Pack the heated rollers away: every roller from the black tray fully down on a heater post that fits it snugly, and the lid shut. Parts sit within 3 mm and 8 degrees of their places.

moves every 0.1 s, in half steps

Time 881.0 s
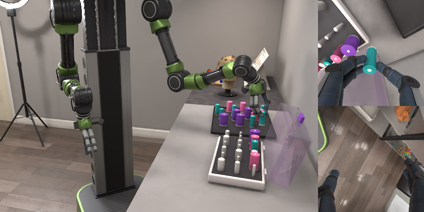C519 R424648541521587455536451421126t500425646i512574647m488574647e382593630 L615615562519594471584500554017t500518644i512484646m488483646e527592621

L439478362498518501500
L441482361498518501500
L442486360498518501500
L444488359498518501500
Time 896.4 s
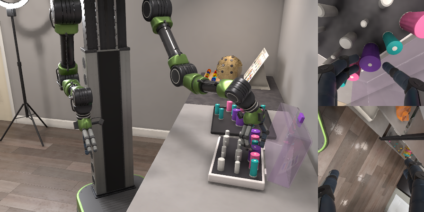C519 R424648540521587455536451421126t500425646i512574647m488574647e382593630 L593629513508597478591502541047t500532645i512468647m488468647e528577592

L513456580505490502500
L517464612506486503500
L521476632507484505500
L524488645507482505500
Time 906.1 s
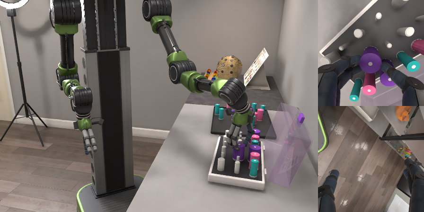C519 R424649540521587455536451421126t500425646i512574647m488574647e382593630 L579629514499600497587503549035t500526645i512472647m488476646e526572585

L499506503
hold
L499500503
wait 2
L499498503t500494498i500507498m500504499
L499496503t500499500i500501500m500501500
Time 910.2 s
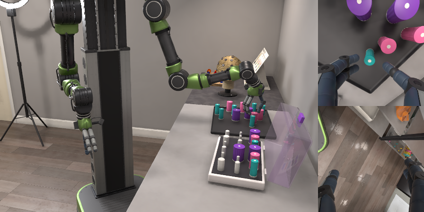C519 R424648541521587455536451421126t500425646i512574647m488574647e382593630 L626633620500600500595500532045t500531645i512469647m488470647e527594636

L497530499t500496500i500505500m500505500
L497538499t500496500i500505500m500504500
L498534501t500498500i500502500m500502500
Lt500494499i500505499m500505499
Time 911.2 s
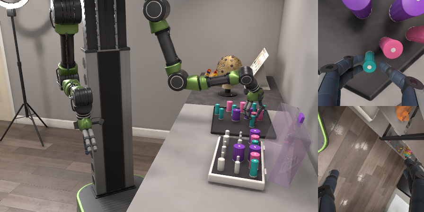C519 R424648541521587455536451421126t500425646i512574647m488574647e382593630 L626640620500600500595500532030t500524645i512477646m488477646e526595637

hold
hold
L497498502
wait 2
Lt500495500i500504500m500504500
hold
L498500501t500495500i500504500
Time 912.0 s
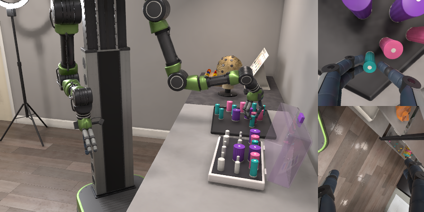C519 R424648541521587455536451421126t500425646i512574647m488574647e382593630 L625640620500600500595500532024t500521646i512480646m488480646e526595637

Lt500495500i500504500m500504500
L497486499t500495500i500504500m500504500
L494468494t500499500i500504500m500499500
L479450463500502500500i500504500
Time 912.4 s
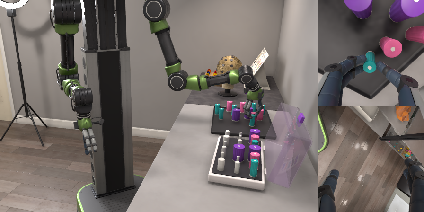C519 R424648541521587455536451421126t500425646i512574647m488574647e382593630 L625638620500600500595500532020t500518646i512483647m488480647e526595637

L462442427t500495498i500501499m500503499
L445440398501504502500t500490496i500504498m500507498
L437442379501504502500
L434446374501506502500t500491497i500506498m500507498
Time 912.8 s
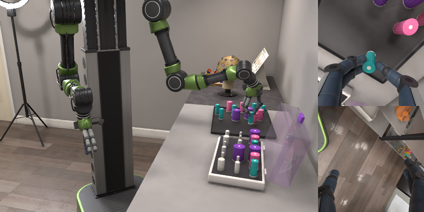C519 R424648541521587455536451421126t500425646i512574647m488574647e382593630 L617629604500600501595500530017t500516645i512483646m488480646e524595633

L434450370501506502500t500491497i500507498m500509498
L434454370501508502500t500490496i500508497m500510497
L434458370t500490496i500509497
L433458368499506503500t500488496i500509497m500511497
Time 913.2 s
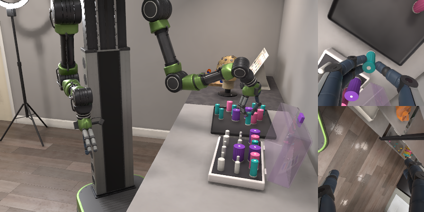C519 R424648541521587455536451421126t500425646i512574647m488574647e382593630 L607622583499600502596500527016t500516645i512484646m488480646e524594626

L433460368499506503500
L435462367499506503500
L436464366499506503500m500512496
L440466364498506501500
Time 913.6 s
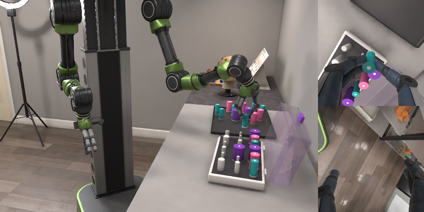C519 R424648541521587455536451421126t500425646i512574647m488574647e382593630 L598617565499600502597501524016t500515645i512484646m488480647e525591617

L442468363498506501500
L444472359497506499500
L447474360497506499500
L448478357497506499500
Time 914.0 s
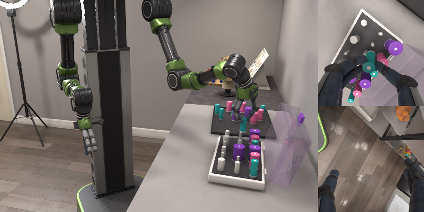C519 R424648541521587455536451421126t500425646i512574647m488574647e382593630 L588612539499600501598501521016t500516645i512484646m488481647e526586604

L449480359
L446486358497504499500
L447492360497504499500
L448504366496506497500
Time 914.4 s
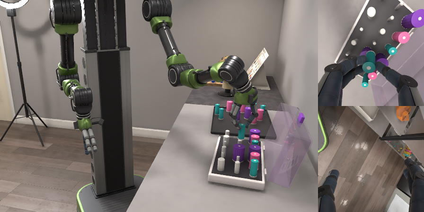C519 R424648541521587455536451421126t500425646i512574647m488574647e382593630 L580610517499600501598501518016t500516645i512484646m488481647e526577590

L453516379
L466532414499504498500
L479542450
L489536481499502498500
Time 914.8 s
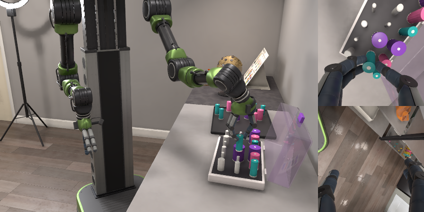C519 R424649540521587455536451421126t500425646i512574647m488574647e382593630 L575615503500600501599500516016t500516645i512484646m488481647e524568579

hold
L499508503
hold
hold
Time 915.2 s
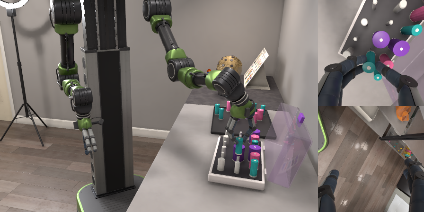C519 R424648541521587455536451421126t500425646i512574647m488574647e382593630 L574617502501600500599499516016t500516645i512484646m488481647e524568579

hold
hold
hold
L501498502
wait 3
L498504501t500490496
L497510499
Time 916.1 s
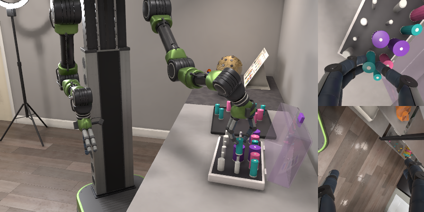C519 R424648541521587455536451421126t500425646i512574647m488574647e382593630 L575618502501600500599499516016t500516645i512484646m488481646e524568579

L496516500
L498518501
L499524503497500502500
L501530506494500506500
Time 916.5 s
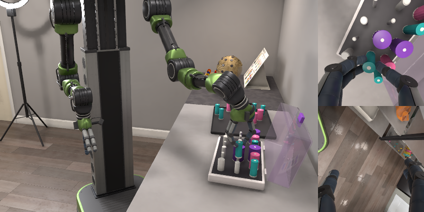C519 R424648540521587455536451421126t500425646i512574647m488574647e382593630 L574621502500600499599500516016t500516645i512484646m488481646e524568579

L504542507491500508500
L505552509491500509500
L504552507492500507500
L500544504
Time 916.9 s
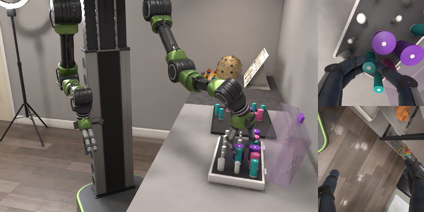C519 R424648541521587455536451421126t500425646i512574647m488574647e382593630 L575629503496600495599505516016t500516645i512484646m488481646e525570582

L499526503
hold
hold
L499502503m500513495
hold
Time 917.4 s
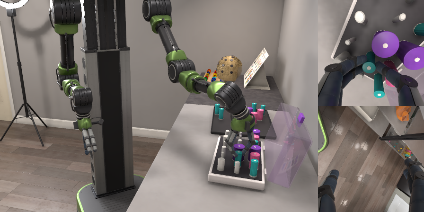C519 R424648541521587455536451421126t500425646i512574647m488574647e382593630 L575631503496600494599505516016t500516645i512484646m488481646e525571582

hold
L499500503t500495498i500504499m500506498
Lt500499500i500500501m500500501
L499496503t500501500i500498500m500498500
L499490503t500503500i500497500m500497500
L499474503t500504500i500496500m500497500
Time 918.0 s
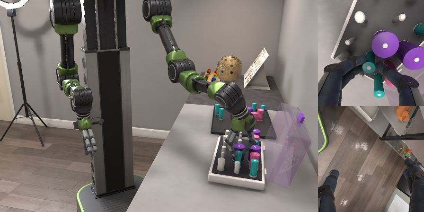C519 R424649540521587455536451421126t500425646i512574647m488574647e382593630 L575631503495600494599505516021t500518645i512482646m488479647e525571582

L502458508t500510500i500492500m500492500
L516450537502498499500t500510500i500492500
L532452574502494499500t500507500m500496500
L548464606503492498500i500496500
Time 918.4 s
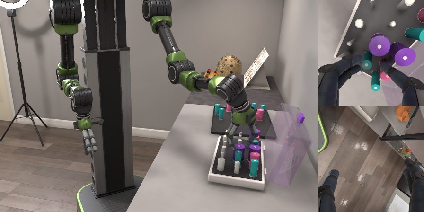C519 R424649540521587455536451421126t500425646i512574647m488574647e382593630 L577625507496600495598505517038t500528645i512474646m488472647e525573585

L557476626504490500500
L562488635504488500500
L564496639504486500500
L564502639504486500500
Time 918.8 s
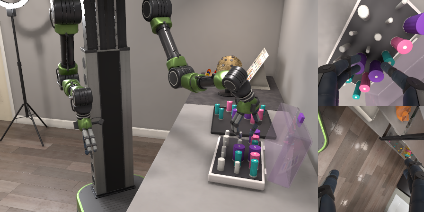C519 R424648541521587455536451421126t500425646i512574647m488574647e382593630 L587622527496600496597504523039t500529645i512472646m488472647e527582597

L564506639504484500500
L565508640503484498500
L563508641503482498500
L562510639503482498500
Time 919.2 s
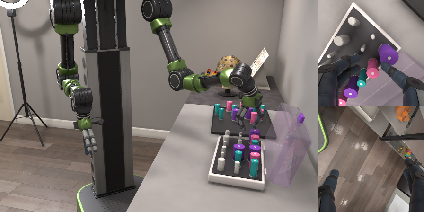C519 R424648541521587455536451421126t500425646i512574647m488574647e382593630 L597623549497600498595503531039t500529645i512472646m488472647e528587609

L564510639503482498500
L564510639503482498500
L564510639503482498500
L564510639503480498500
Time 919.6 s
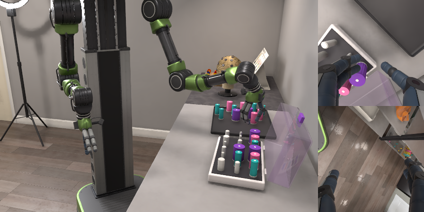C519 R424648541521587455536451421126t500425646i512574647m488574647e382593630 L608625571498600499591502541039t500529645i512472646m488472647e529590618

L564510639503480498500
L564510639503480498500
L565508638503480496500
L564510639501480497500
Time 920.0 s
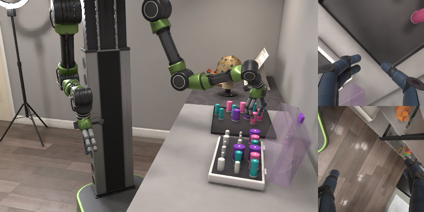C519 R424648541521587455536451421126t500425646i512574647m488574647e382593630 L617626590499600500587501549039t500529645i512472646m488472647e531591625

L565508638501482497500
L564510639502482499500
L565508638502482499500
L564510639502482499500
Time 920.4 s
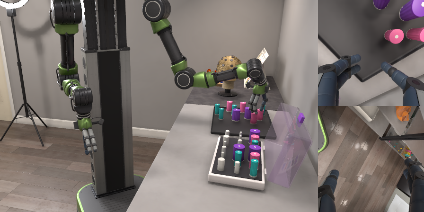C519 R424648541521587455536451421126t500425646i512574647m488574647e382593630 L629629615499600500581501559039t500529645i512472646m488472647e536590631

L564510639501482497500
L564514639501484497500
L560514632501486497500
L545516601501488497500
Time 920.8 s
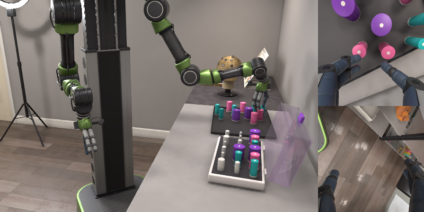C519 R424648541521587455536451421126t500425646i512574647m488574647e382593630 L640631636499600500575501566039t500529645i512472646m488472647e543588637

L526516563501490497500
L512512530
hold
hold
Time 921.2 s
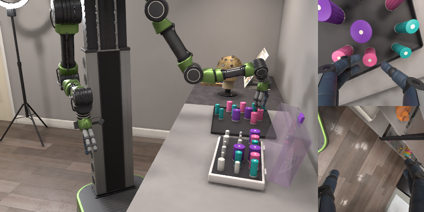C519 R424648541521587455536451421126t500425646i512574647m488574647e382593630 L644633644500600500572500569039t500529645i512472646m488472647e546586640

hold
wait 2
L496498500
L495496498
hold
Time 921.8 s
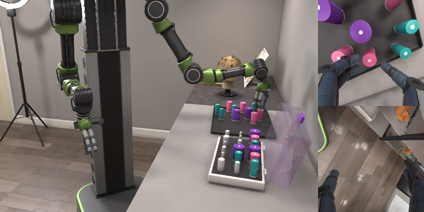C519 R424648541521587455536451421126t500425646i512574647m488574647e382593630 L644633644500600500572500569039t500529645i512472646m488472647e545586640

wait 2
L498498501
hold
L498500501
L498510501
L497524499
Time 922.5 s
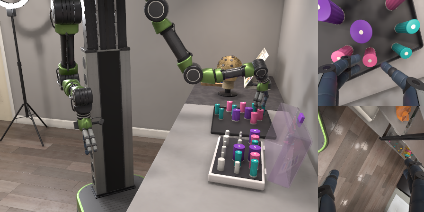C519 R424648541521587455536451421126t500425646i512574647m488574647e382593630 L644634644501600500572499569039t500529645i512472646m488472647e545586640

L497536499
L497538499
L498526501
L498514501500500500500
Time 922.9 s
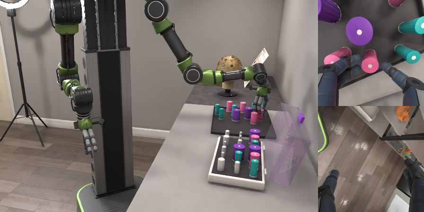C519 R424648541521587455536451421126t500425646i512574647m488574647e382593630 L644640644500600500572500569039t500529645i512472646m488472647e545587640

hold
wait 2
Lt500496500i500504500m500504500
Li500505500m500505500
L498500501t500496500m500505500
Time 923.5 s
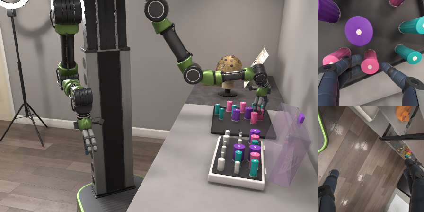C519 R424648541521587455536451421126t500425646i512574647m488574647e382593630 L644640644500600500572500569034t500526645i512475646m488475647e545587640

L498498501t500496500i500505500m500505500
L497484502t500496500i500505500m500505500
L497464495500502500500t500496500m500505500
L497444470499508498500t500498499i500501499m500502499
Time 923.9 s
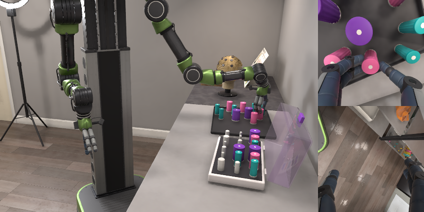C519 R424648541521587455536451421126t500425646i512574647m488574647e382593630 L644639644500600500572500569028t500523646i512478647m488479647e545587640

L497432437499514498500t500493497i500505498m500505498
L493428405499520498500t500488496i500508497m500509497
L486430384500524500500t500487496i500509497
L473436371500528500500i500510497m500509497
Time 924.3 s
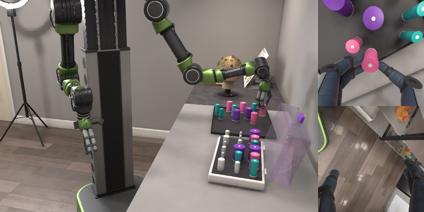C519 R424648541521587455536451421126t500425646i512574647m488574647e382593630 L643628632501600500578499562025t500521645i512477646m488481646e545586636

L462442366498532501500i500512497m500507498
L448450366498534501500m500505498
L439456367499536503500i500514496m500503499
L433462368501536502500
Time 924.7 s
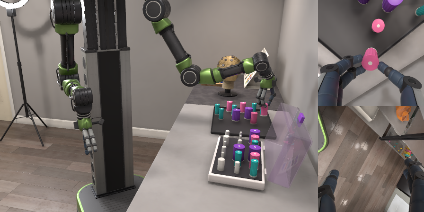C519 R424648541521587455536451421126t500425646i512574647m488574647e382593630 L636620610501600500588499547024t500521645i512476647m488483645e542587629

L430466367501538502500t500491497i500513496
L427472369499538503500t500492498i500512497m500502500
L427474369499538503500t500494498i500511497m500501500
L424476368499540503500t500493498i500512497
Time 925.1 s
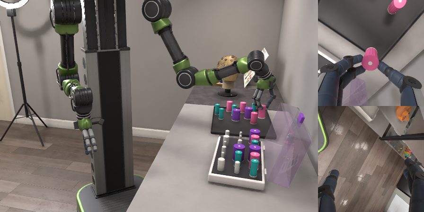C519 R424648541521587455536451421126t500425646i512574647m488574647e382593630 L627616592500600500595500531024t500521645i512476647m488483646e537588623

L422478369498540501500
L422480369498540501500
L422482369498540501500t500492497i500512496m500502499
L424482368500540500500
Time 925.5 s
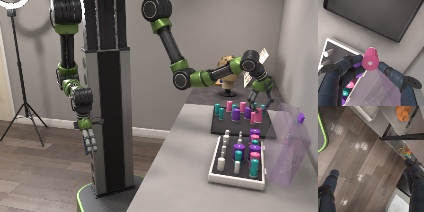C519 R424648541521587455536451421126t500425646i512574647m488574647e382593630 L613612568499600500600500506024t500521645i512477647m488482646e533588616

L426484367500540500500
L426486367498540501500
L426488367498538501500
L426488367498538501500
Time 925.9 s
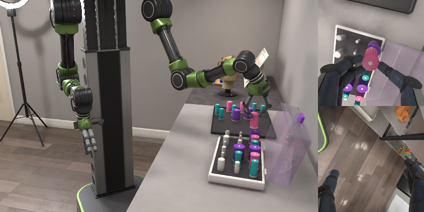C519 R424648541521587455536451421126t500425646i512574647m488574647e382593630 L603611550499600501599501487024t500521644i512477647m488483645e530586608

L426488367498538501500i500513496
L428490366498538501500m500502500
L428492366498538501500t500491498
L426496367497538499500t500490497m500503499
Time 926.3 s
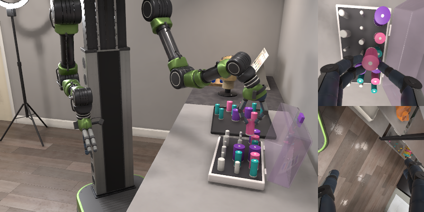C519 R424648541521587455536451421126t500425646i512574647m488574647e382593630 L590609525499600501593501464024t500521644i512477647m488483646e528582599

L426500367497536499500i500514496
L427506369497534499500
L429512373497532499500i500514495
L434522386497530499500
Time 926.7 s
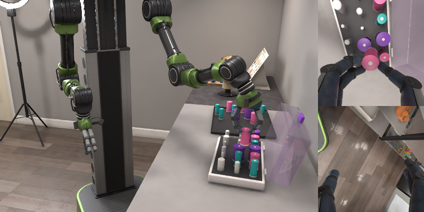C519 R424648541521587455536451421126t500425646i512574647m488574647e382593630 L579610504500600501585501447024t500521645i512477647m488483645e526575588

L444530403497526499500
L459538436498522501500
L478540464498516501500
L491530489500510500500
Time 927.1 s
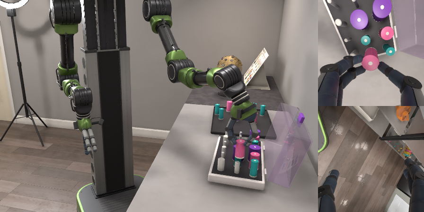C519 R424649540521587455536451421126t500425646i512574647m488574647e382593630 L572615492500600500578501437024t500521645i512477646m488483645e524570581

L496516497
hold
hold
L499500503497500499500
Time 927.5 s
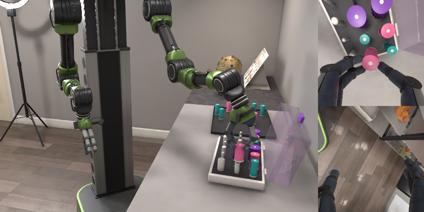C519 R424648541521587455536451421126t500425646i512574647m488574647e382593630 L571618491500600501576501434024t500521645i512477646m488483645e524570581

hold
hold
L499496503500500500500
L499500503
